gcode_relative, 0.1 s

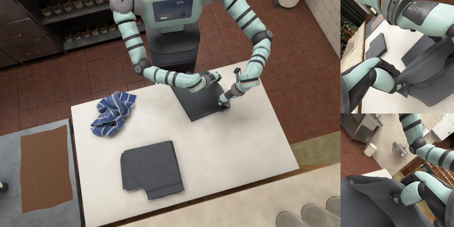R 402 171 995, -9 25 -96, -34 90 27, 3, tips 13 35 103, 17 51 106, 4 50 105. L 521 197 1012, -7 18 -98, -35 92 20, 4, tips 14 -31 104, 18 -49 105, 4 -48 105. Base. Camera 828 -89 1943, -29 0 -96, 14 99 -4

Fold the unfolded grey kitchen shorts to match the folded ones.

T1 G91 G1 X3.0 Y-8.0 Z-4.1 A1.4 B0.5 C-0.3 S0.0
T2 G91 G1 X4.0 Y-9.1 Z-5.2 A0.9 B0.3 C0.2 S0.0
